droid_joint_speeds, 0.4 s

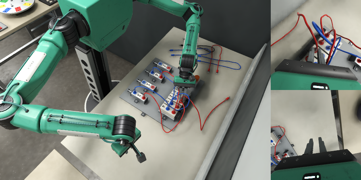R joints 90 69 -94 100 89 -85 38, 566 -440 214, 1 1 -100, -12 -99 -1, 20. L joints 68 30 -89 98 63 -49 12, 612 -5 94, 28 -49 -82, -86 -51 0, 11. Torso joints 741. Base. Camera 725 -598 956, -34 46 -82, 81 59 -1

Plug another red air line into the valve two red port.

[0.00, 0.00, 0.00, 0.00, 0.00, 0.00, 0.00, 0.82, 0.00, 0.00, -0.03, -0.01, -0.01, 0.03, 0.01, 1.00, 0.003, 0.000, 0.000, 0.000]
